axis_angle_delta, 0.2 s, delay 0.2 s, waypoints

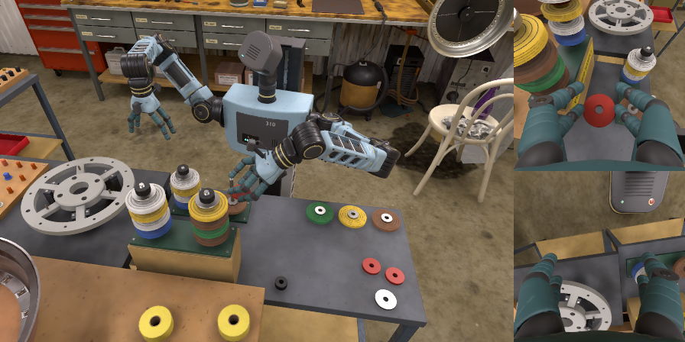R 329 -315 985, 0 0 -100, 0 100 0, 112, tips 19 -66 131, 19 66 131, -19 66 131, -19 -66 131. L 518 51 1010, 25 -72 -64, -95 -32 -1, 41, tips 19 29 131, 19 -28 131, -19 -30 131, -19 30 131. Base. Camera 1088 274 1610, -71 -21 -67, -29 96 1

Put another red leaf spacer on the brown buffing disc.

right position: 0.0 0.0 0.0; rotation: -0.35 -0.94 0.07 0.1
left position: -5.4 -3.5 -0.5; rotation: -0.18 0.17 0.97 2.1; gripper: 4.1; thumb: 0.0 -0.1 0.0; index: 0.0 0.0 0.0; middle: 0.0 0.9 -0.2; ring: 0.0 -0.8 -0.1
base: -0.1 -0.1 0.0
